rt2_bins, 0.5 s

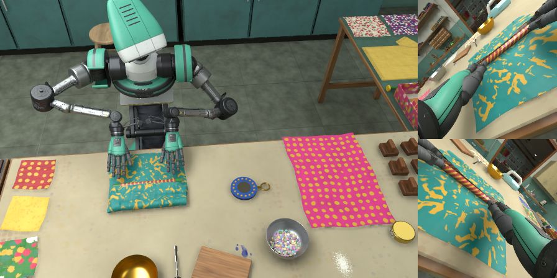R 490 -102 862, 19 -1 -98, 98 0 19, 29, tips 55 104 74, 27 143 97, 4 153 102, -18 145 97, -40 122 85. L 487 114 864, 19 -1 -98, -98 0 -19, 28, tips 55 -104 74, 27 -143 97, 4 -150 106, -18 -145 97, -40 -123 85. Base. Camera 1607 158 2270, -66 8 -75, 10 99 1

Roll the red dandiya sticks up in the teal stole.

0 128 129 109 129 130 128 177 128 128 128 128 128 128 128 128 128 128 128 128 128 128 128 128 128 108 129 130 128 182 128 128 128 128 128 128 128 128 128 128 128 128 128 128 128 128 128 128
